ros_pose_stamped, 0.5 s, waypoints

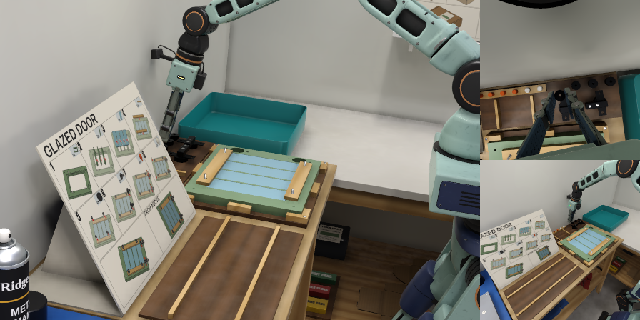R 718 -122 917, 23 3 -97, 13 -99 0, 24. Base. Camera 198 1592 1534, 18 -92 -35, -97 -22 9
pose: {position: {x: 0.7176, y: -0.1217, z: 0.9169}, orientation: {x: -0.991, y: -0.066, z: -0.117, w: 0.005}}
gripper: {position: 0.0236}
base: {forward: 0.0000, left: 0.0000, turn_left: 0.000}

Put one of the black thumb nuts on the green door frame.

pose: {position: {x: 0.6369, y: -0.1401, z: 0.9255}, orientation: {x: -0.882, y: -0.457, z: -0.103, w: 0.053}}
gripper: {position: 0.0162}
